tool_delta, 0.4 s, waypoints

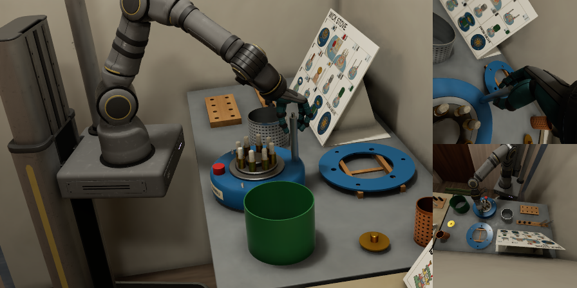R 121 584 1167, 0 100 -2, 93 1 38, 23, tips 13 21 105, 20 57 106, 5 57 105. Base. Camera 734, -5 46 89, 99 10 0

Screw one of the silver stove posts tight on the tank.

R499500500499501421489t500506500i500494500m500495500 B500500500
